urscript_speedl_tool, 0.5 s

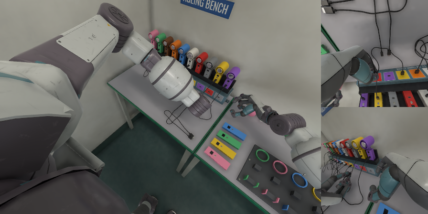R 394 628 433, -63 71 32, 45 0 89, 32, tips 24 22 136, 24 95 138, 9 54 93. L 247 657 529, 39 20 90, -11 -96 26, 0, tips 21 -44 153, 25 -67 155, 9 -56 79. Base. Camera 743, 0 82 57, 100 0 0

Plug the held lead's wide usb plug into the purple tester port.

speedl(in_tool([0.000, 0.000, 0.000, 0.00, 0.00, 0.00]), a=5) # right
rq_move(186) # right
set_thumb([0.000, 0.000, 0.000]) # right
set_index([0.000, 0.000, 0.000]) # right
set_middle([0.000, 0.000, 0.000]) # right
speedl(in_tool([0.045, 0.007, 0.015, 0.00, 0.00, 0.00]), a=5) # left
rq_move(255) # left
set_thumb([0.000, 0.000, 0.000]) # left
set_index([0.000, 0.000, 0.000]) # left
set_middle([0.000, 0.000, 0.000]) # left
set_base([0.000, 0.000, 0.000])
